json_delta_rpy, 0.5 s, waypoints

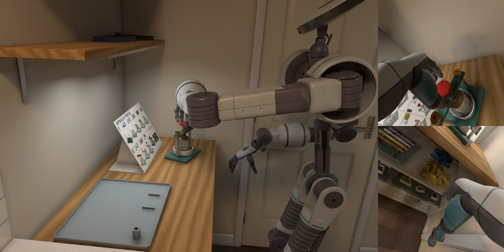R 231 -385 752, -9 -6 -99, 99 -14 -8, 119, tips 21 -14 152, 30 130 154, 6 130 155. L 604 -313 1067, 5 -9 -99, -48 87 -10, 67, tips 23 -12 154, 30 -99 154, 6 -100 154. Base. Camera 455 1233 1555, 7 -95 -31, -100 -8 3

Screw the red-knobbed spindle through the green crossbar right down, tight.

{"right": {"position": {"x": 0.3, "y": -0.2, "z": 0.0}, "thumb": {"thumb_x": -0.1, "thumb_y": 0.1, "thumb_z": 0.0}, "index": {"index_x": 0.0, "index_y": -0.1, "index_z": 0.0}, "middle": {"middle_x": 0.0, "middle_y": -0.1, "middle_z": 0.0}}, "left": {"position": {"x": -7.8, "y": 2.0, "z": -2.9}, "rotation": {"roll": 4.7, "pitch": 2.9, "yaw": 34.6}, "grip": 0.53, "thumb": {"thumb_x": -1.4, "thumb_y": -4.6, "thumb_z": 0.0}, "index": {"index_x": 0.0, "index_y": -0.2, "index_z": 0.0}, "middle": {"middle_x": 0.0, "middle_y": 0.1, "middle_z": 0.0}}, "base": {"forward": 0.0, "left": 0.1, "turn_left": 0.0}}
